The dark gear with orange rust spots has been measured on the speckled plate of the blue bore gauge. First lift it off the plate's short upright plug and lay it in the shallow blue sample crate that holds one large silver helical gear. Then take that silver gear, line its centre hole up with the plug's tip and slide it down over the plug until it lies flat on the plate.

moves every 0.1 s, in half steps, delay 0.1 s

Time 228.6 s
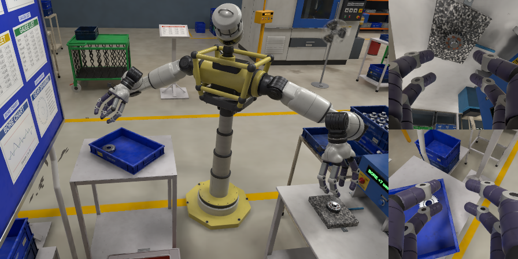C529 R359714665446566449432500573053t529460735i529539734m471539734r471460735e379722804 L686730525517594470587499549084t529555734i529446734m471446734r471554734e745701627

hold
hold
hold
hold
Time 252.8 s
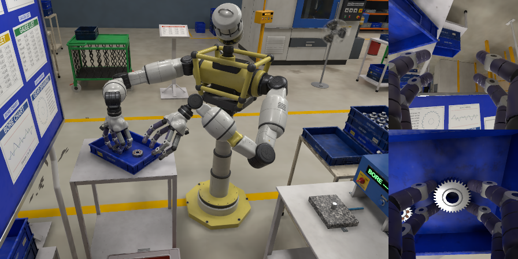C529 R385757641500600500419500559067t530451734i529544734m471543734r471454734e371689757 L451716578436567463550500413099t529563735i529438735m471437735r471563735e599724580

Rt499500500i500506500m500506500
Rt500502501i500503501
Rm500501501r500499501
Rm500500501
hold
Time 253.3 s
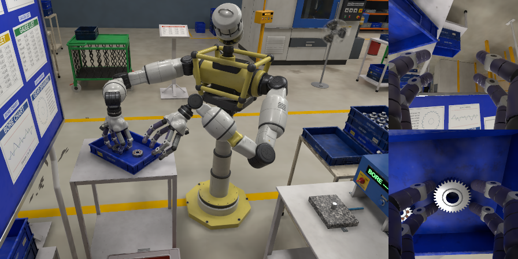C529 R385757641500600500419500559076t530449735i529551734m471552734r471449734e371689757 L451716578436567463550500413099t529563735i529438735m471437735r471563735e599724580

hold
R500482500
R499462501
R490442505496502502500i500499500
R478436510494502503500 L497500503
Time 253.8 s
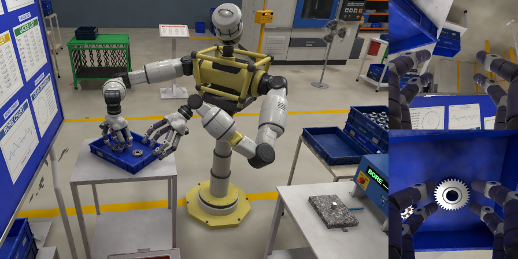C529 R385753641500600500419500559077t530450735i529552735m471551735r471449735e371688757 L451716578436567463550500413099t529563735i529438735m471437735r471563735e599725580

R458436519488506510500 L485502513
R447444525480508517500 L471506525
R442456531474510520500 L458508540496504499500
R439464531473510521500 L448512548493506499500
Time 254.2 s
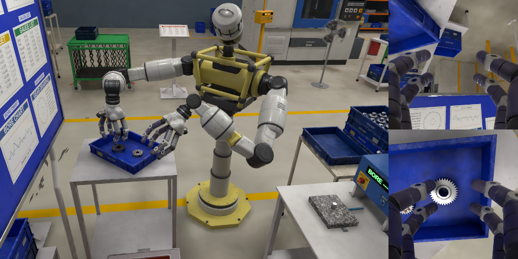C529 R377740644492599491422499562076t530450735i529551735m471551735r471449735e368682766 L448716581435567463550500413099t529563735i529438735m471437735r471563735e596725581

R438476530473510524500 L437514557490510502500
R435482530473510524500 L429516563490514502500
R436488531471510525500 L425518567490516502500
R438492530473510527500 L423520570493518505500e456500525
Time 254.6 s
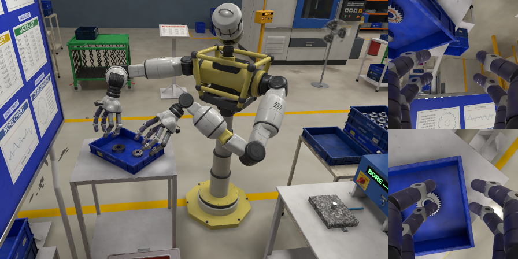C529 R362733650474593473427499568076t530450735i529551735m471551735r471449735e366681786 L435719593433565464543494410099t529563735i529438735m471437735r471563735e586725586

R440494530476508529500 L424522569500522503500
R442492528477508531500 L427522566507524501500
R438490530477510531500 L424522566511526499500
R432488533479512529500 L422524567514526497500
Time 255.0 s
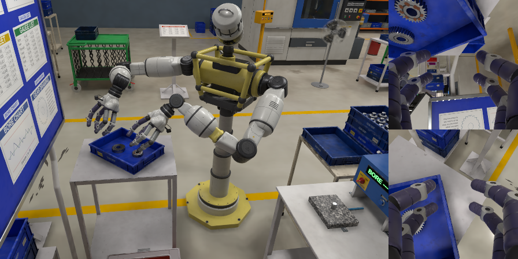C529 R348731655453579460432497574076t530450735i529551735m471551735r471449735e367682804 L418724607428564473530493405099t529563735i529438735m471437735r471563735e576724592

R421480536484514523500 L422528564511524494500
R411476541489514515500 L424530566508524491500
R404470543495514506500e506478538 L424530566505522491500e436470534
R403468544497514500500 L425532564502520489500
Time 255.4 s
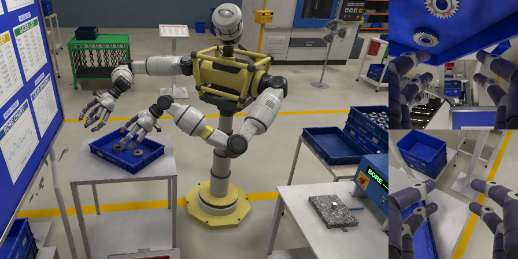C529 R328725664436565458442496581076t530450735i529551735m471551735r471449735e369680817 L400731624430571493510500401099t529563735i529438735m471437735r471563735e560719601

R406466544498512496500 L428534561501518490500
R414470544498510493500 L435530557501516493500
R424472539497508494500 L447530549500510497500
R439480531497506497500 L462528536499504499500
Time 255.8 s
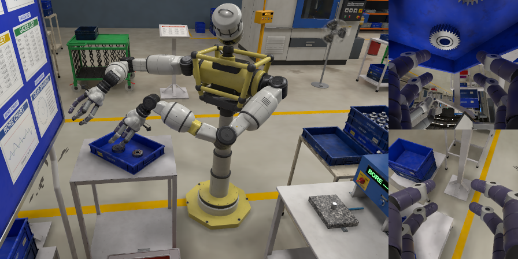C529 R311719672436566462448498585076t530450735i529551735m471551735r471449735e370677821 L386737636435576502498501400099t529563735i529438735m471437735r471563735e548713609

R456484522 L480530519
R470488516 L493528505
R485494508 L501520499
hold
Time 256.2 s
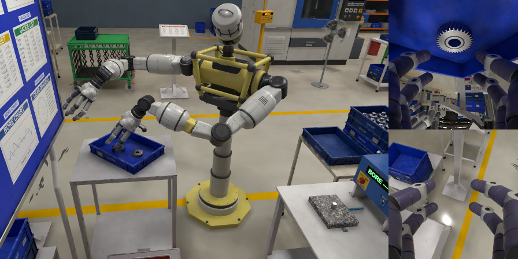C529 R301716677436567463450500587076t530450735i529551735m471551735r471449735e370675824 L381743642437577502496500400099t529563735i529438735m471437735r471563735e544713614

R500502500
hold
L500502500
L501512499
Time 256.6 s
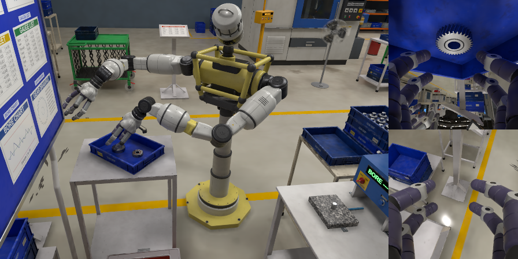C529 R300716678435567463450500587076t530450735i529551735m471551735r471449735e370675825 L381744641436577502496500400099t529563735i529438735m471437735r471563735e545714614

R500500500 L503522497
L503530497
L501530499
L500524500
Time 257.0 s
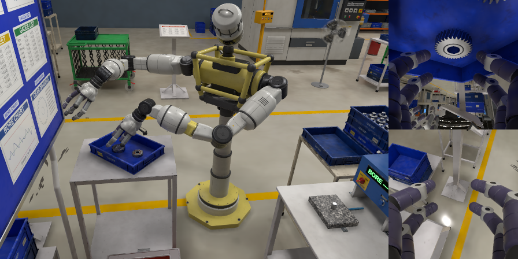C529 R300716678435567463450500587076t530450735i529551735m471551735r471449735e370675825 L381749641436577502496500400099t529563735i529438735m471437735r471563735e546717614

L500516500
L500510500
hold
hold
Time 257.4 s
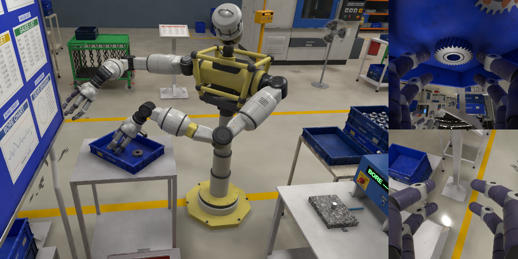C529 R300716678435567463450500587076t530450735i529551735m471551735r471449735e370675825 L381752641436577502496500400099t529563735i529438735m471437735r471563735e547718614

Lt500494500i500506500m500506500r500494500
Lt500488500i500512500m500512500r500488500
Lt500488500i500512500m500512500r500488500
Lt500487500i500512500m500512500r500488500
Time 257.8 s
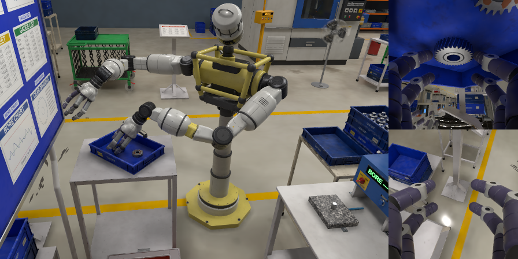C529 R300716678435567463450500587076t530450735i529551735m471551735r471449735e370675825 L381752641436577502497500400081t529553735i529447735m471447735r471554735e547718614

Lt500500499i500501500m500512500r500488500
L500500500t500494498i500509498m500507498r500493498
Lt500482495i500527493m500521494r500480494
Lt500469492i500542487m500533488r500467488
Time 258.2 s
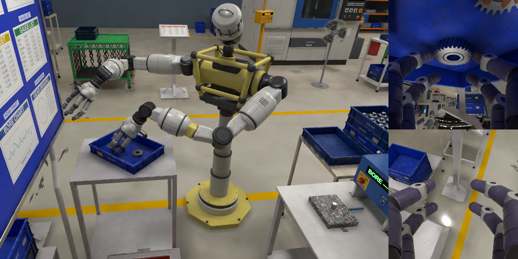C529 R300716678435567463450500587076t530450735i529551735m471551735r471449735e370675825 L381752641436577502496500400079t529552735i529448735m471457734r471543734e547718614

Lt500466490i500546485m500534487r500466488
Lt500463489i500550484m500524491r500475491
Lt500463490m500510498r500490498
Lm500505500r500495500
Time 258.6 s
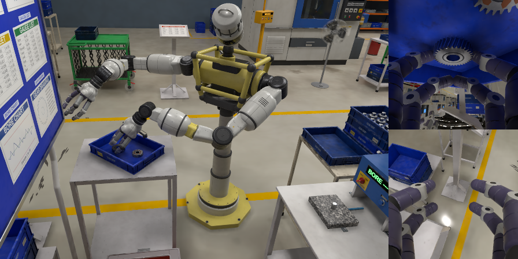C529 R300716678435567463450500587076t530450735i529551735m471551735r471449735e370675825 L381752641436577502497500400076t529550734i529449734m471490722r471511723e547718614

Lt500464490
L501496501t500466491i500548486m500503499r500497499
L500480500t500468491i500545487m500501500r500499500
L504464498t500469492i500543488m500499501r500501501
L522454485500500503500t500471493i500542489m500497501r500502501
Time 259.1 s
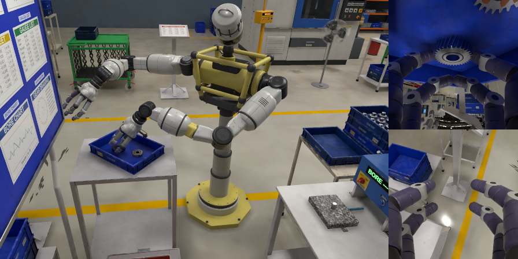C529 R300716678435567463450500587076t530450735i529551735m471551735r471449735e370675825 L381750641436577502497500400076t529549735i529448735m471489725r471512725e546717614

L548454468499498504500t500473493i500540489m500496501r500504501
L570462450496494507500t500474493i500539490m500496501r500504501
L579466443494492513500t500475494i500537491m500496502r500505502
L586472441494490516500r500503501
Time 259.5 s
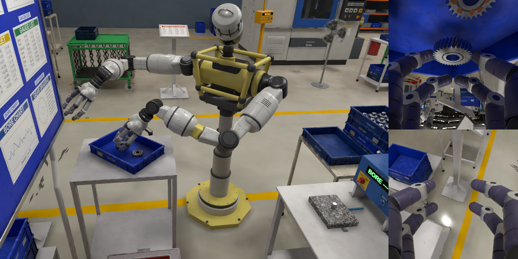C529 R300716677435566463450500587076t530450735i529551735m471551735r471449735e370675825 L394741632430572497501496400076t529549735i529447735m471484726r471516727e559722603

L589474438492486517500t500474493i500539490m500501500r500500499
L588474439494484519500
L588474439494480519500
L589474438494478519500t500473493i500540489m500501499r500499500
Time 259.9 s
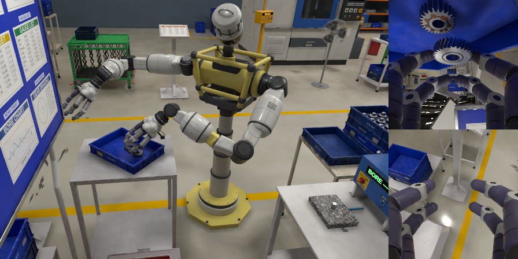C529 R300716678435566462450500587076t530450735i529551735m471551735r471449735e371675825 L413736618422560484515492401076t530549735i529447735m471485726r471516726e580733595

L584474441492478517500e583540483
L580478445494480513500e574530487
L575478447496480510500e567502471
L578478444499480507500e570460442
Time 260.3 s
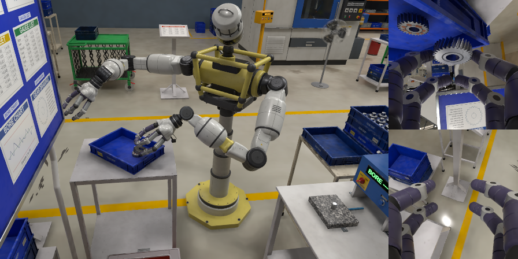C529 R300716678435566462450500587076t530450735i529551735m471551735r471449735e371675825 L430731605419550470530491405076t530549735i529447735m471485726r471515726e598739591

L584476438504482504500e570456442
L586476435508482500500e566474460
L591478436510482498500e563488476
L588478437508482497500e561492480
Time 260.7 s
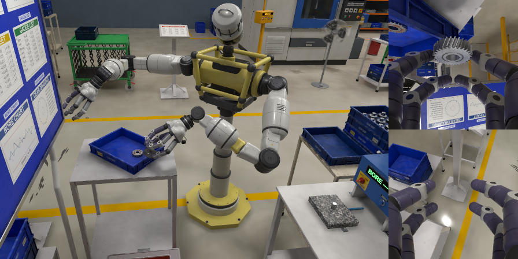C529 R300716677435566463450500587076t530450735i529551735m471551735r471449735e370675825 L446727594421549463541496409076t530549735i529447735m471485726r471515726e609735583

L591482436508482497500e560492482
L588484437507480498500e562492483
L588484437506480500500e560494487
L589484438506478500500e563494490
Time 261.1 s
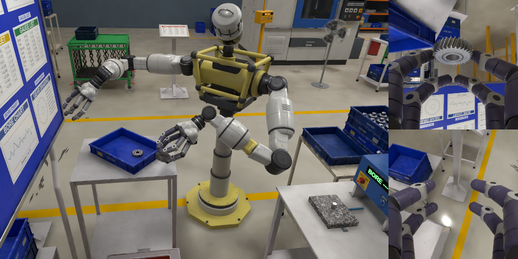C529 R300716678435566463450500587076t530450735i529551735m471551735r471449735e371675825 L467724579427551455553502415076t530549735i529447735m471485726r471515726e628733579

L592488438506478500500e565492491
L589488438506478500500e565490491
L592492438506478500500e565492494
L593492436506478500500i501540489e563506506
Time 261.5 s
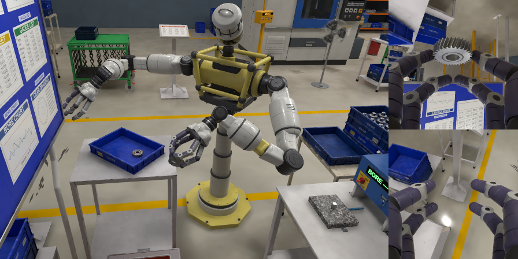C529 R300716678435566463450500587076t530450735i529551735m471551735r471449735e371675825 L487722565433553448565506424076t530549735i529447735m471485726r471515726e643732578

L591494439504478498500i501540489
L595494438503478500500i501540489
L591496442503478500500i502540489
L595498440503476500500i502540489e570488504
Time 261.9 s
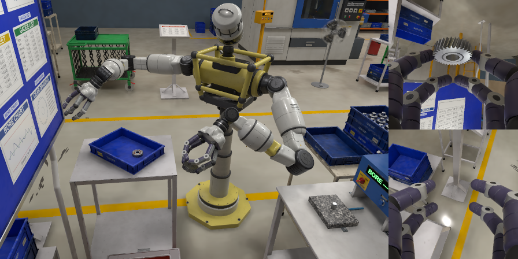C529 R300716678435566463450500587076t530450735i529551735m471551735r471449735e371675825 L504722554439554442573509433076t530549735i529447735m471485726r471515726e654733579

L594496445503478500500i502540489e570482504
L597496445503478500500i502540489e571482508
L597496447504478501500i502540489e570480510
L597496450504478501500i502540489e568478511
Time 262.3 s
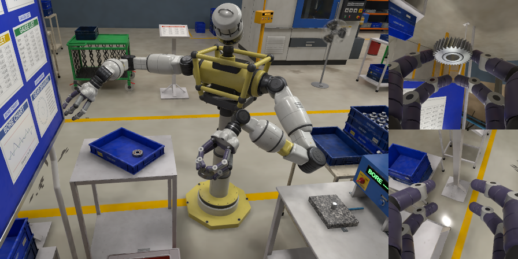C529 R300715677435566462450500587076t530450735i529551735m471551735r471449735e371675825 L528722540449555434583513446076t530549735i529448735m471485726r471515726e675729582

L597496453503478500500i502540489e570478512
L600494453501476501500i502540489e569472514
L601496454501476501500i502540489e572470517
L600496459501478501500i502540489e572466519
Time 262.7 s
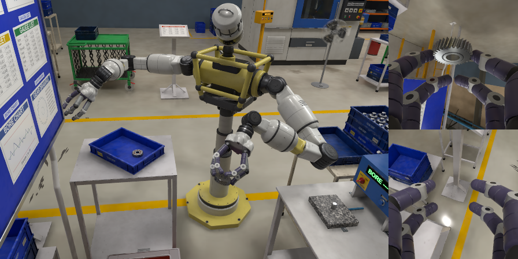C529 R300716677435566462450500587076t530450735i529551735m471551735r471449735e371675825 L546722531457556429589516458076t530549735i529447735m471485726r471515726e688725585

L602496460503478500500i502540489e573462521
L603496464503478500500i502540489e573458524
L605496465501478501500i502540489e573452526
L602496468501478501500i502540489e573444526
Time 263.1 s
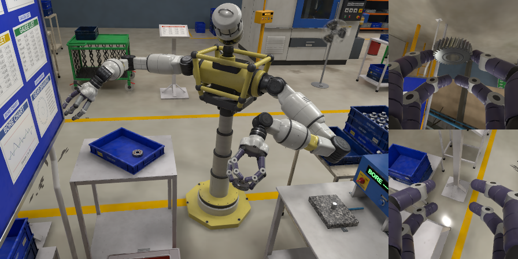C529 R300715678435566462450500587076t530450735i529551735m471551735r471449735e371675825 L571722522468556424595518474076t530549735i529448735m471485726r471515726e710713592

L603496470501478501500i503540489e571438529
L597496474501478501500i503540489e562436527
L580498484503484500500t499473493i503540489e549452526
L567496488501486499500i503540489e534484525
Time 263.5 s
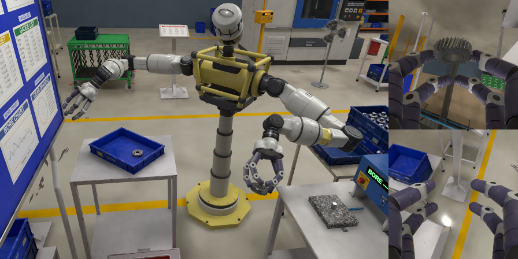C529 R300715678435566462450500587076t530450735i529551735m471551735r471449735e371675825 L592722516477556421597520487076t530549735i529448735m471485726r471515726e725700599

L563496490500486500500i503540489e525508529
L565498491500486500500i503540489e520520532
L563498493500486500500i503540489e516532533
L564498496501484501500i503540489e507558536
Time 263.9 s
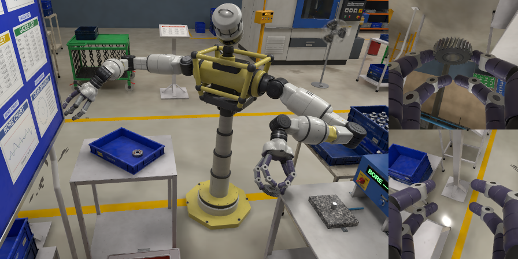C529 R300715677435566462450500587076t530450735i529551735m471551735r471449735e371675825 L605722513484556419598521495076t529549735i529448735m471485726r471515726e731702607

L576500497501482501500i503540489e498594550
L592500497500480500500i503540489e504584558
L605502501504476498500i503540489e521528546
L608500504510472495500i503540489e524490524
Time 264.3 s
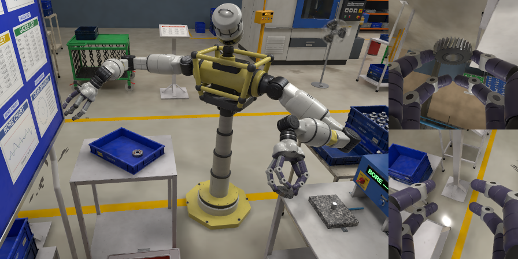C529 R300715677435566462450500587076t530450735i529551735m471551735r471449735e371675825 L624723513492558419597523507076t529549735i529448735m471485726r471515726e734716619

L605498507518472492500i503540489e513478504
L601500508525472490500i503540489e505472486
L602498509528470490500i503540489e503468479
L602500512529470492500i503540489e503474481
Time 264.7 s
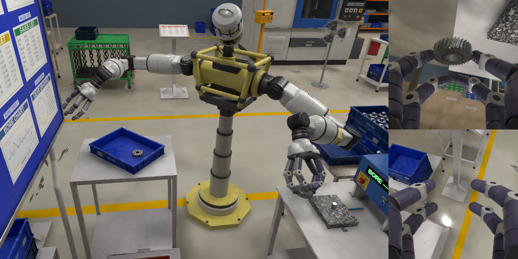C529 R300715678435566463450500587076t530450735i529551735m471551735r471449735e371675825 L647724515509570429595516527076t529549735i529448735m471485726r471515726e736714621

L606500518529472492500i503540489e505478488
L606502521529476492500i503540489e507484495
L599502522527482495500i503540489e504494504
L590500523524484495500i503540489e506502508
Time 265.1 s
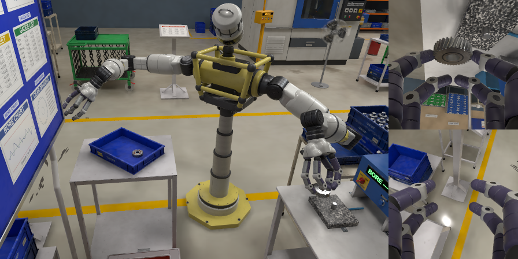C529 R300715677435566463450500587076t530450735i529551735m471551735r471449735e370675825 L668725519519581444591507542076t529549735i529448735m471485726r471515726e737714622

L579502523518488495500i503540489e513492515
L563502520513492495500i503540489e524484522
L547500516i503540489e525480523
L532498513i503540489e519486520
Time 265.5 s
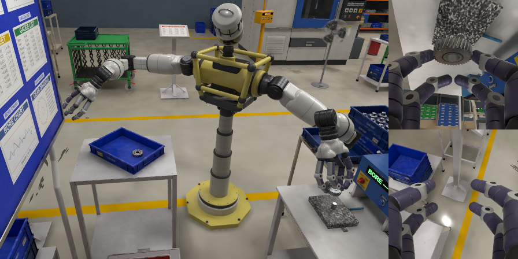C529 R300716678435566463450500587076t530450735i529551735m471551735r471449735e370675825 L685726524523586455588501547076t529549735i529448735m471485726r471515726e740715629

L519496509i503540489e512486511
Li503540489
L499496501503498500500i503540489
Li503540489
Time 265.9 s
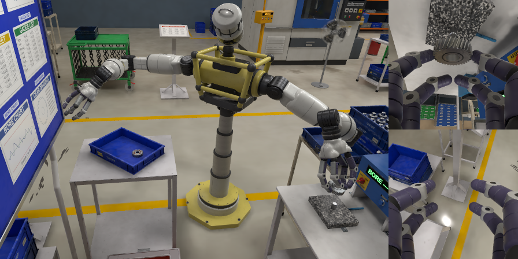C529 R300716678435567463450500587076t530450735i529551735m471551735r471449735e370675825 L687726525524586456588500548076t529549735i529448735m471485726r471515726e742714631

Li503540489
Li503540489
Li503540489e507488501
Li503540489e514476505
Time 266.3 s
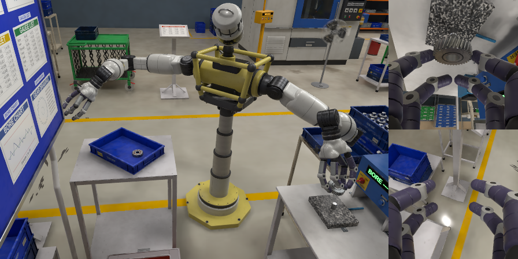C529 R300716677435567463450500587076t530450735i529551735m471551735r471449735e370675825 L687727525524586456587500549076t529549735i529448735m471485726r471515726e742713630

Li503540489e519468506
Li503540489e522460509
R500500500 Li503540489e529446510
Li503540489e535432513
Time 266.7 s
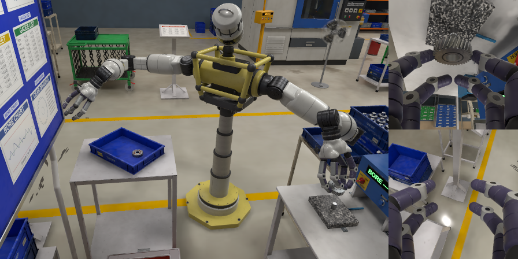C529 R300716677435567463450500587076t530450735i529551735m471551735r471449735e371675825 L687727524524586456587500549076t529549735i529447735m471485726r471515726e744709631

Lt500474493i503540489e526446510
Li503540489e510480504
R500502500 Li503540489
Lt500473493i503540489
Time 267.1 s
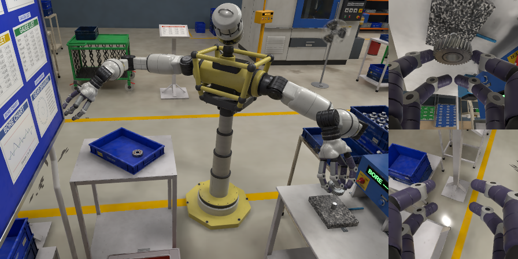C529 R300716678435567463450500587076t530450735i529551735m471551735r471449735e370675825 L687727524525586456587500549076t529549735i529448735m471485726r471515726e747703632

Li503540489
Li503540489
Li503540489
L500500500i503540489
L503510497496500499500i503540489
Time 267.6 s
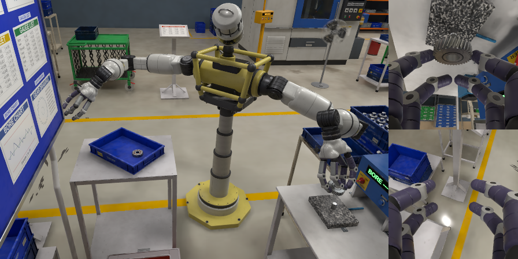C529 R300715677435567463450500587076t530450735i529551735m471551735r471449735e370675825 L687727525524586456587500549076t529549735i529448735m471485726r471515726e747702632

L507522493493500496500i503540489
L508532491487500494500t500474493i503540489
L507536493485500492500i503540489
L504538496485500492500i503540489
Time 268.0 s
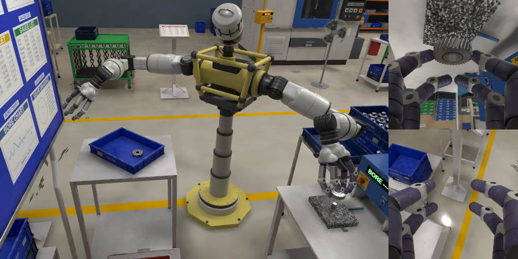C529 R300715677435567463450500587076t530450735i529551735m471551735r471449735e370675825 L689733522528582450587500549076t529549735i529448735m471485726r471515726e748705636

L503534497486502495500t500473493i503540489e507516534
L501532499i503541489
L501524501i503541489
L499518501501500501500i503540489
